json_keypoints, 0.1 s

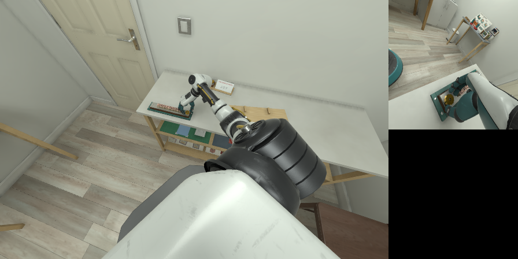R 472 -388 48, 0 -1 -100, 48 88 -1, 30, tips 14 25 124, 24 69 126, 7 69 125, -10 40 66, -21 39 59. Base. Head -43 58. Camera 44 -52 708, 38 -35 -85, -68 -73 0
{"arm": {"points": [471.7, -386.8, 167.7, 460.2, -410.2, 48.0, 484.1, -366.7, 47.5], "thumb": [14.4, 24.7, 124.4], "index": [23.9, 69.2, 125.5], "middle": [6.7, 69.4, 124.9], "ring": [-9.9, 40.3, 66.3], "little": [-21.4, 39.4, 59.4]}, "base": [0.0, 0.0, 0.000], "head": [-0.746, 1.018]}

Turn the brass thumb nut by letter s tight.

{"arm": {"points": [472.7, -386.9, 165.9, 469.8, -412.4, 46.1, 475.9, -362.9, 45.8], "thumb": [14.6, 25.1, 124.4], "index": [23.9, 68.4, 125.5], "ring": [-9.9, 40.0, 66.2], "little": [-21.2, 39.3, 59.4]}}
